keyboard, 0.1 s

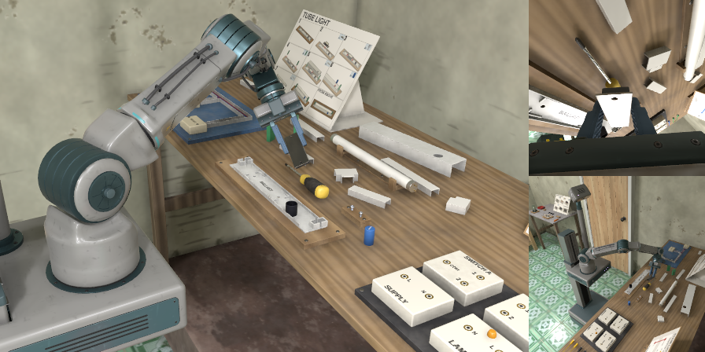R 76 593 1373, 40 77 -49, 91 -41 10, 36. Base. Camera 1528, 0 44 90, 100 -1 0

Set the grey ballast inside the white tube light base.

> d9 r9 s2 i4 e3 l5 x36
